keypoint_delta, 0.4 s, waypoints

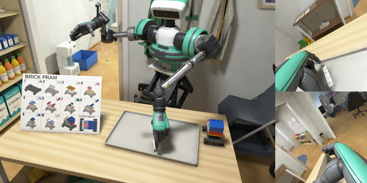R -299 296 1169, 6 34 -94, -100 3 -5, 96, tips 15 -12 123, 21 106 124, 4 106 125, -13 107 122, -28 104 102. L 98 679 762, -1 100 1, -5 -1 100, 51, tips 15 -2 124, 15 -92 125, 6 -43 74, -10 -40 66, -21 -39 60. Camera 732, 1 48 88, 100 -2 0

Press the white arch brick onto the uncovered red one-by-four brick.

R500500500 L499513501500500495500500504t500500500i499500500r500500500l500500500
